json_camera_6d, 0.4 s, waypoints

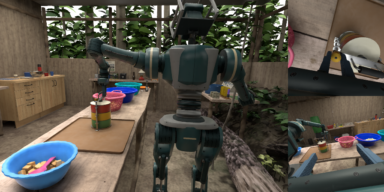R 479 -223 1267, -99 2 14, 12 -27 95, 110. L -297 -16 1215, -3 98 20, -3 20 -98, 26. Base. Camera 459, 2 -98 -20
{"right": {"position": [0.479, -0.223, 1.267], "rotation": [-0.057, -0.962, -0.268, 0.124, -0.273, 0.954], "gripper": 0.110}, "left": {"position": [-0.297, -0.016, 1.215], "rotation": [0.999, 0.033, -0.020, -0.026, 0.202, -0.979], "gripper": 0.026}, "base": [0.000, 0.000, 0.000]}

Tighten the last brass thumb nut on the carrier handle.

{"right": {"position": [0.479, -0.223, 1.267], "rotation": [-0.057, -0.962, -0.268, 0.124, -0.273, 0.954], "gripper": 0.110}, "left": {"position": [-0.297, -0.016, 1.215], "rotation": [0.999, 0.032, -0.020, -0.026, 0.202, -0.979], "gripper": 0.036}, "base": [0.000, 0.000, 0.000]}
